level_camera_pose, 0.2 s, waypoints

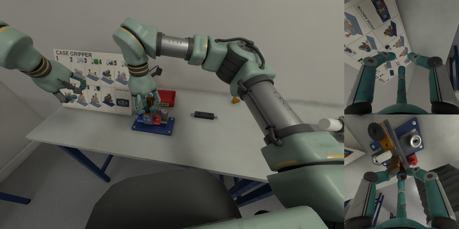R -100 336 357, 0 100 0, 41 0 -91, 22, tips 0 -19 146, 17 9 146, -17 9 146. L -368 277 390, -16 83 53, 1 54 -84, 32, tips 0 24 147, 21 -12 147, -21 -12 147. Base. Camera 495, 0 72 69, 100 0 0
R475584339500600500541500409022t500500500i500500500m500500500 L408569347484583553501554416032t500500500i500500500m500500500 B500500500

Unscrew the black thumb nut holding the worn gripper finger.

R475584339500600500551500414005t500504498i493496496m508497496
